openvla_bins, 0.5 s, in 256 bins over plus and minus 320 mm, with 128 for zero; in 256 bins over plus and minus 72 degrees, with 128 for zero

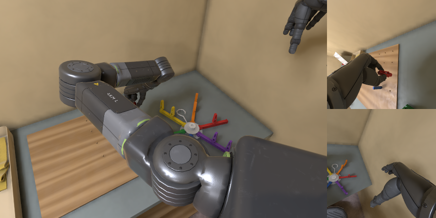R 339 -186 553, -3 73 69, 33 -64 69, 96, tips 15 -12 123, 21 106 124, 4 106 125, -13 107 122, -28 104 102. L -120 -15 875, -13 83 54, 92 31 -26, 0, tips 15 -37 124, 16 -60 125, 7 -45 63, -10 -41 57, -22 -41 51. Base. Camera 741, 4 -72 -69

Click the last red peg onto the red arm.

128 128 128 128 128 128 255 128 128 128 128 128 128 128 128 128 128 128 128 128 128 128 173 111 148 127 181 179 0 128 128 128 128 128 128 128 128 128 128 128 128 128 128 128 128 128 128
